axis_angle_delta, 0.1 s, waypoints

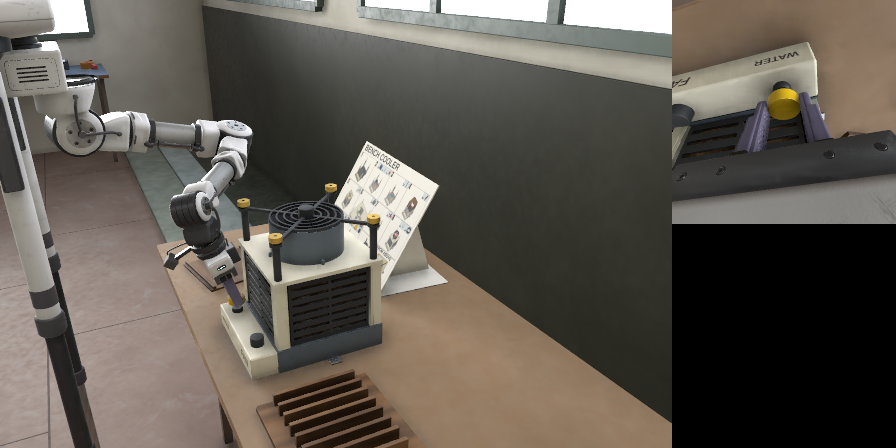R 482 -286 88, 31 0 -95, 2 100 0, 35. Base. Camera 214 -1379 725, 39 83 -40, 90 -43 -2

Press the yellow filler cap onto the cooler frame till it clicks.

position: 0.0 0.0 -0.1; rotation: -0.05 -0.10 0.99 0.5; gripper: 2.4
base: 0.0 0.0 0.0
